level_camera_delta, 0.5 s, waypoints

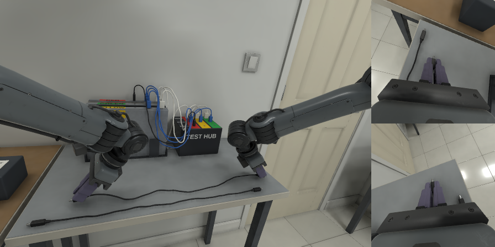R 319 374 562, 60 78 18, 17 10 -98, 10. L -246 369 382, -60 78 -18, -40 -10 91, 10. Base. Camera 405, 3 35 94, 100 -10 0

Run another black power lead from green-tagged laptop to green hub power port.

R457437541526538548490 L523397573549462473490 B500500500
